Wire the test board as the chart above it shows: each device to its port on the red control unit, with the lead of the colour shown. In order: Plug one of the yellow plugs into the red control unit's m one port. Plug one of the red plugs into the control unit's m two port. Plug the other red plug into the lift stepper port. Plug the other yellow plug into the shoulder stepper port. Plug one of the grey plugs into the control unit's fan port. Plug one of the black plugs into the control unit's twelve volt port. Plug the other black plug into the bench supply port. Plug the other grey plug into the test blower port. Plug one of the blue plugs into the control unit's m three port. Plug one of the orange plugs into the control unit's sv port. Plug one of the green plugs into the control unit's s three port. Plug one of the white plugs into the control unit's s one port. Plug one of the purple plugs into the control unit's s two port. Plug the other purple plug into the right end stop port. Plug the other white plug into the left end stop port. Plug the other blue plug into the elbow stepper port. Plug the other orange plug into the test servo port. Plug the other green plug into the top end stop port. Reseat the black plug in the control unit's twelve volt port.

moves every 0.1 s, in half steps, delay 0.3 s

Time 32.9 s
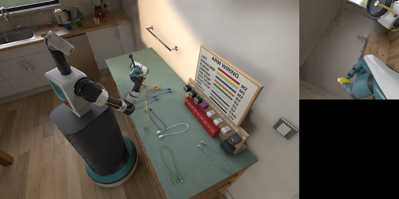C546 R491659442578473444441497419001t517535624i516556626m506545562r489543556l478542551e445731443

R600554510497448538500
R597560513499448539500
R591566517501450539500
R584570518503450538500
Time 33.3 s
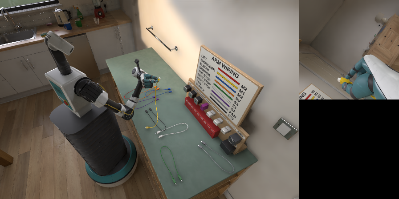C546 R514670444597494476475484405001t517535624i516556626m506545562r489543556l478542551e445734433

R577576519507452540500
R570580519508454542500
R561580521511456541500
R551580519513458540500
